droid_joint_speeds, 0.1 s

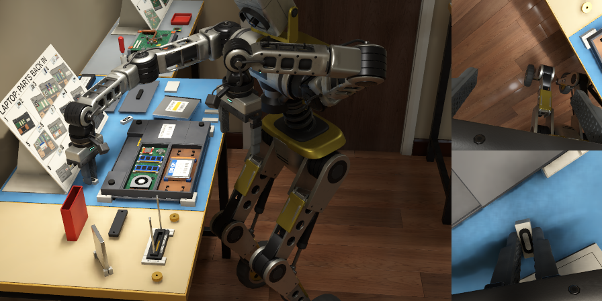R joints 87 7 -89 36 -92 88 90, 610 -116 15, 0 0 -100, 88 48 0, 15. L joints -20 130 41 100 129 -96 33, 381 302 270, 0 0 -100, 0 -100 0, 110. Torso joints 348. Base. Camera 1093 1319 1054, -46 -70 -55, -82 57 -3

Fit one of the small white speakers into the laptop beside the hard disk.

[0.19, 0.05, 0.05, 0.14, 0.05, 0.20, 0.09, 1.00, 0.01, -0.01, 0.00, 0.01, 0.00, 0.00, 0.00, 0.00, 0.000, 0.000, 0.000, 0.00]
